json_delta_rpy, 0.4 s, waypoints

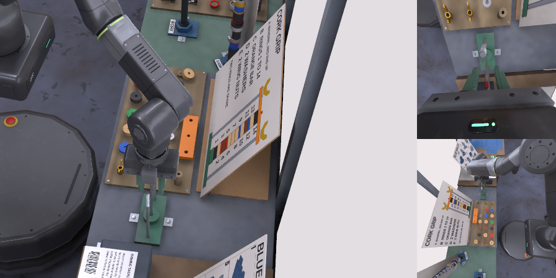R 562 -376 138, 0 0 -100, 100 9 0, 33. Base. Camera 753 -1185 1402, -6 61 -79, 98 18 7

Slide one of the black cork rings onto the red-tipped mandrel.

{"arm": {"position": {"x": 0.6, "y": 0.5, "z": 7.4}, "rotation": {"roll": 0.1, "pitch": 0.1, "yaw": 0.0}, "grip": 0.38}, "base": {"forward": 0.2, "left": 0.1, "turn_left": 0.0}}
